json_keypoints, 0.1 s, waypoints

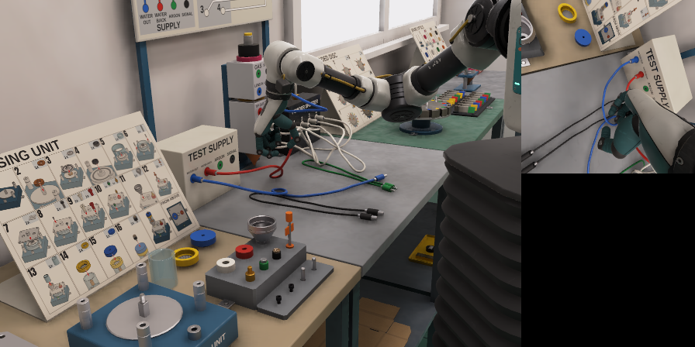R 381 -440 146, -48 2 -88, 85 -23 -47, 12, tips 17 28 106, 18 67 107, 7 43 75, -10 40 66, -21 39 60. Base. Camera 682 774 548, -18 -92 -34, -98 21 -4
{"arm": {"points": [438.1, -443.0, 251.2, 367.0, -436.5, 153.4, 394.5, -444.1, 138.3], "thumb": [17.2, 27.6, 106.3], "index": [17.5, 66.6, 107.3], "middle": [6.7, 43.3, 74.8], "ring": [-9.9, 40.2, 66.2], "little": [-21.2, 39.0, 59.8]}, "base": [0.0, 0.0, 0.000]}

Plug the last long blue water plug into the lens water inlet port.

{"arm": {"points": [438.8, -442.9, 251.3, 367.8, -436.1, 153.5, 395.8, -444.1, 138.1], "thumb": [17.1, 27.5, 106.4], "ring": [-10.0, 39.9, 65.3], "little": [-21.0, 38.9, 59.8]}, "base": [-41.0, -38.3, 0.003]}
